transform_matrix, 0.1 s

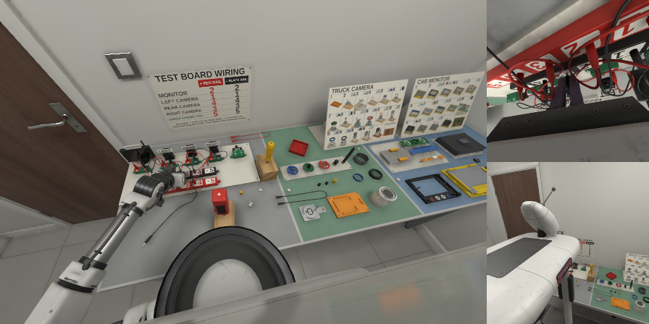R 691 173 57, 69 -18 -70, 27 96 1, 8. Base. Head -11 52. Camera 243 -15 659, 60 -12 -79, -20 -98 0
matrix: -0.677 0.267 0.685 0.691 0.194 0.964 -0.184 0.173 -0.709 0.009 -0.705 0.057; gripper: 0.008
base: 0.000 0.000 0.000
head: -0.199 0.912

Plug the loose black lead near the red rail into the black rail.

matrix: -0.681 0.268 0.682 0.691 0.194 0.963 -0.184 0.173 -0.706 0.007 -0.708 0.054; gripper: 0.000
head: -0.198 0.911
